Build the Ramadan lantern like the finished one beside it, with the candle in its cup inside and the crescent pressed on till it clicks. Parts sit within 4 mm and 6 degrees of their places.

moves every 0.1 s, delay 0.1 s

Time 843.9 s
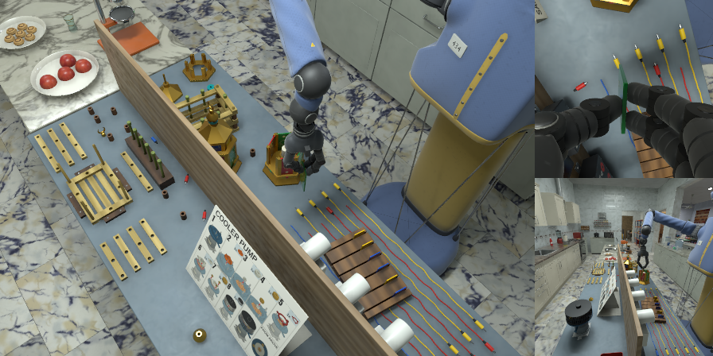C557 R522783453506600501596494526000t500489676i515510678m485510677e501651548

R467492555501479501500e501492553
R467493555501482500500e503495553
R468495553501485500500e504497550
R474506544501490501500e498516543
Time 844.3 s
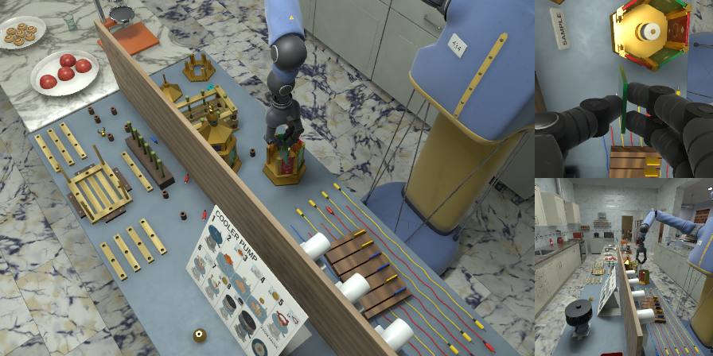C557 R509780474506600503587494549000t500489676i515510678m485510677e502648567

R482516532501494501500e493530533
R490521517
R497517505
R502509499
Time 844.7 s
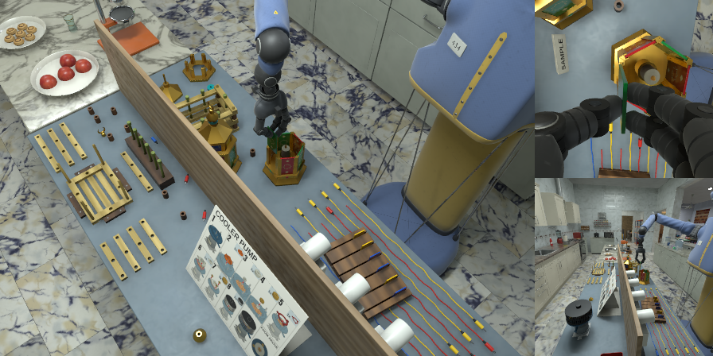C557 R502788486505600504583494556000t500489676i515510678m485510677e500657581

hold
hold
hold
hold
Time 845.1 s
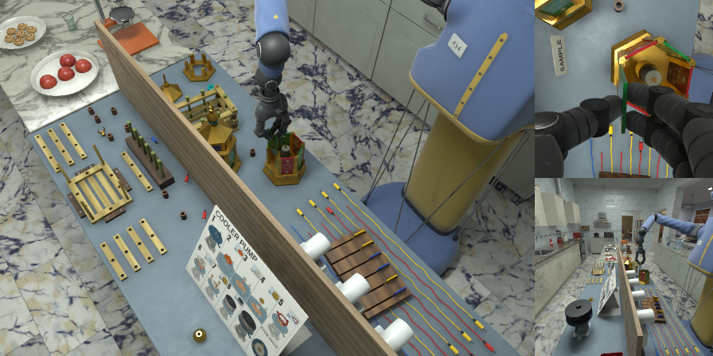C557 R502789486505600504583494555000t500489676i515510678m485510677e500658580

hold
hold
R503498498
hold
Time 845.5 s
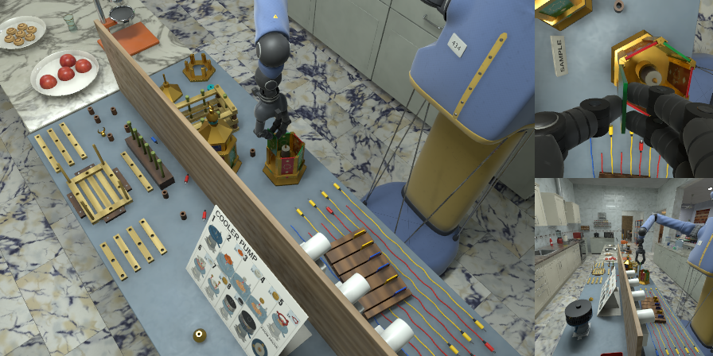C557 R502789486505600504583494555000t500489676i515510678m485510677e500658580

hold
hold
R503500500
R504501499501500500500
R504502499
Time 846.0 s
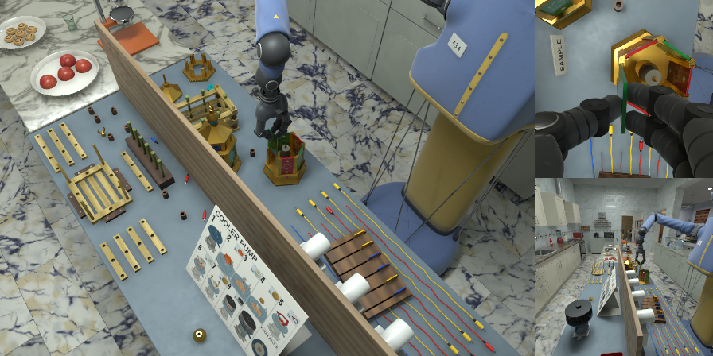C557 R503789486505600504583494555000t500489676i515510678m485510677e500658580

hold
R502501500
R501501500
R501502500
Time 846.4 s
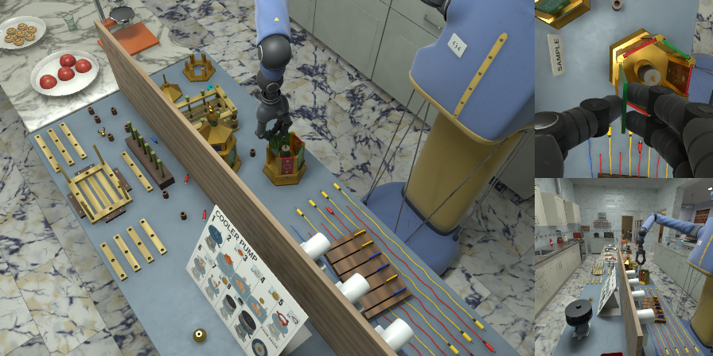C557 R503791486505600505583493555000t500489676i515510678m485510677e500658579

R501502499
R502503499
R502503499
R502501500
